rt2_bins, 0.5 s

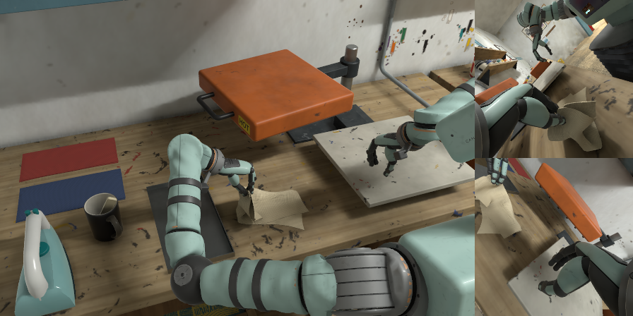R 417 -30 153, 0 -1 -100, 98 17 0, 32, tips 13 17 105, 18 61 105, 3 62 105. L 499 280 97, -1 -27 -96, 2 96 -27, 0, tips 14 -31 106, 17 -44 106, 3 -42 107. Camera -271 556 832, 75 -24 -61, -32 -95 -1

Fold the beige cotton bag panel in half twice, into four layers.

0 128 128 128 128 128 128 155 128 128 128 128 128 128 128 128 128 131 155 88 114 128 98 255 128 128 128 128 128 128 128 128 128
